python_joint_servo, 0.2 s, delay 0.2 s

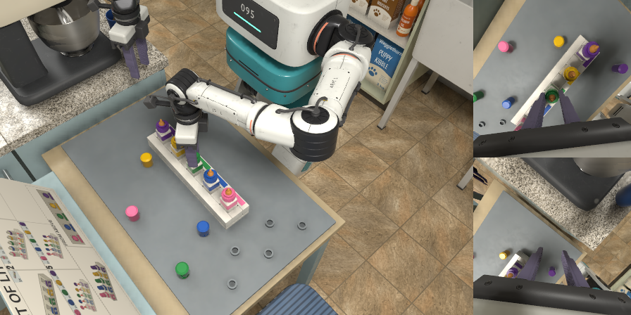R joints 117 55 -107 125 -75 86 127, 360 -218 177, 0 0 -100, -87 -50 0, 48. L joints 100 29 -102 108 97 -81 -146, 410 91 114, 0 0 -100, -68 -73 0, 34. Torso joints 327. Base. Camera 745 640 1019, -38 -43 -82, -76 66 1
right.servo_j([2.043, 0.964, -1.874, 2.182, -1.306, 1.499, 2.218])
right.gripper.move(0.048)
left.servo_j([1.751, 0.514, -1.775, 1.884, 1.690, -1.413, -2.548])
left.gripper.move(0.034)
torso.move(0.327)
base.move(0.000, 0.000, 0.000)

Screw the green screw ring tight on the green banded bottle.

right.servo_j([2.044, 0.964, -1.873, 2.181, -1.303, 1.501, 2.218])
left.servo_j([1.753, 0.513, -1.775, 1.884, 1.692, -1.414, -2.853])
left.gripper.move(0.024)
torso.move(0.326)
